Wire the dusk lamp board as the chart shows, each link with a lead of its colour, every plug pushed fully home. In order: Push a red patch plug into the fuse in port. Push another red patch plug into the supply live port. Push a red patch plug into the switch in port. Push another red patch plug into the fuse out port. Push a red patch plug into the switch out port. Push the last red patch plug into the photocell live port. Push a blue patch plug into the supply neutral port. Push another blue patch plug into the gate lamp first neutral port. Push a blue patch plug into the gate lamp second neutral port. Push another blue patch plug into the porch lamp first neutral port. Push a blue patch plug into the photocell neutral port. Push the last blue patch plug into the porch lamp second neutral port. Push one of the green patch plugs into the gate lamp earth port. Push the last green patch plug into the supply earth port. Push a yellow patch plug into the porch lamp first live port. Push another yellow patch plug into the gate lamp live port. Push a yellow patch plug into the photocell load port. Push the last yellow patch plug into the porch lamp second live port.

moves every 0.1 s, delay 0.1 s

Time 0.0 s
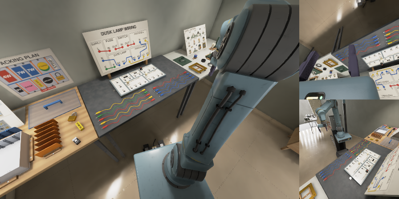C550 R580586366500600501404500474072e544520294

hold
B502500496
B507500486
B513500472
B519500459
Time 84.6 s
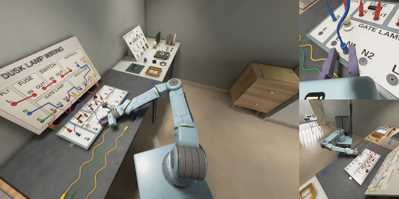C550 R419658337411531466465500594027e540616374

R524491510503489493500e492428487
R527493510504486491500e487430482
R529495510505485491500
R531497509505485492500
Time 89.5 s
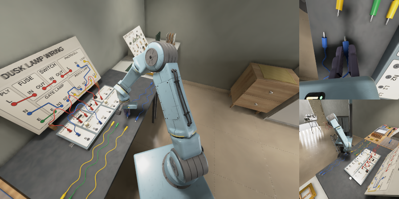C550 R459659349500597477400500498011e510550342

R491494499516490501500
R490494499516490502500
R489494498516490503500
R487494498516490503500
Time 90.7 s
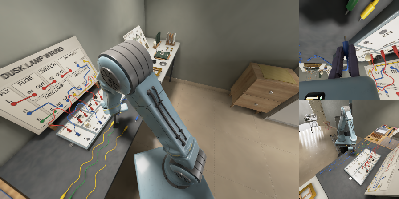C550 R444652347483591537409499458012e488536304

R495498499503498502500
R496501499503498501500e477507468
R496501499503498501500e469512458
R493497499504497502500e472514457
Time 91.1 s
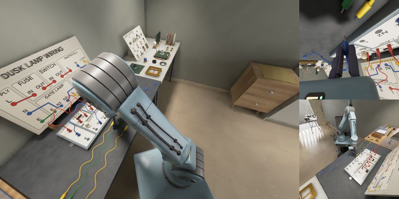C550 R442653346479589540411499455012e479538292

R495496499504498502500
R495497499504498502500
R489497499506496503500
R478496498510493506500
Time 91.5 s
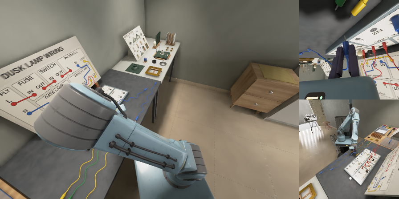C550 R439651346474586545413499451012e470543276

R469496496511492507500
R465498495510493506500e477532463
R469503496507496504500e482527476
R478509497503498502500e486521488
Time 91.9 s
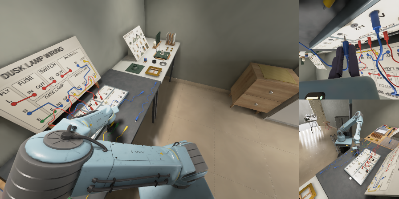C550 R426650344462576553418500442012e459556259

R489509499e491513496
R496505499e497506499
Re500501500
hold
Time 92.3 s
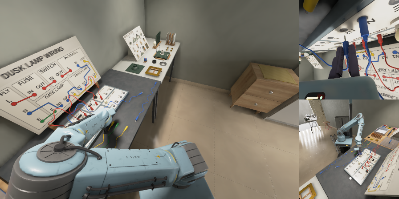C550 R421653343461575554419499441011e455562256

hold
R500503501
R500506501499500500500
R500507501
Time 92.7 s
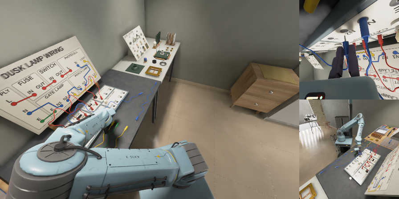C550 R421654343461575553419499441011e455562256

R501506500
R500506500
R500506500
R500504500
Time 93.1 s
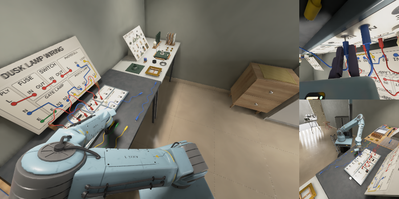C550 R421657343460575553419499441011e453564257

hold
hold
R500508501
R500513501
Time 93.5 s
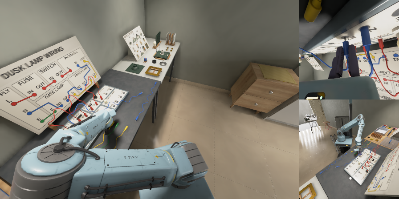C550 R421657343460575553419499441011e453565256

R500514501
R500515501
hold
hold
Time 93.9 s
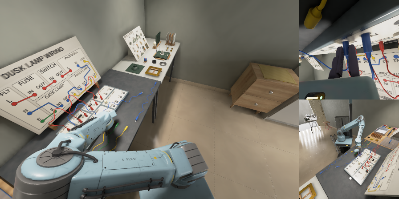C550 R421660344460574554419499441012e450569256

R500506500499500499500
R500502500500500500515
R500501500
hold
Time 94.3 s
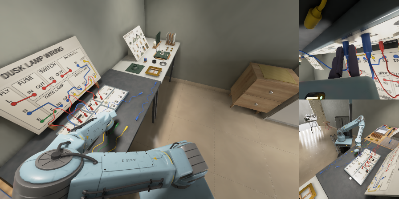C550 R421660343459573554419499441014e451569254

hold
R500499500
R500495496
R502489491500501500500
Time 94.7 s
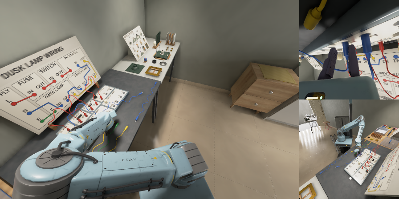C550 R421659343460574554419499441027e451569255

R514485491499505500500e512483491
R528484495498510499500e516478495
R538488501497514498500e517475503
R542492506496516498500e515477512
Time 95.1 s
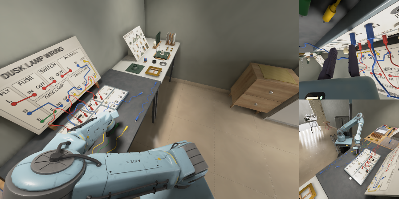C550 R430653340466575557413498450027e456562252

R543495511496518498500e513479518
R543497515496518498500
R542499518496518498500
R541499521496518499500
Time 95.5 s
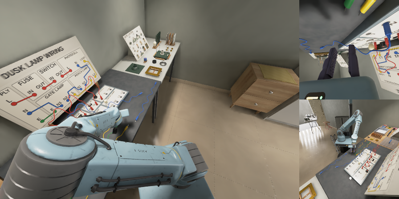C550 R449651346484579559403498475027e462552259

R539500523496518499500
R538501526496518499500
R535501529496517500500
R532502532495517500500
